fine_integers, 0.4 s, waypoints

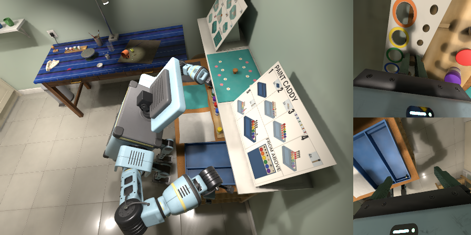R 469 -334 233, 0 0 -100, 0 -100 0, 110. L 608 346 102, 66 0 -75, -75 -9 -65, 14. Base. Camera 440 -489 1127, -16 52 -84, 99 11 -12
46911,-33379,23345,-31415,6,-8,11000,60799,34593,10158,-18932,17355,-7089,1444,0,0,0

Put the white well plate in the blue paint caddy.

46909,-33391,23336,-31417,1,-12,11000,48100,33054,12533,-20899,19159,-4352,0,1,-2,0
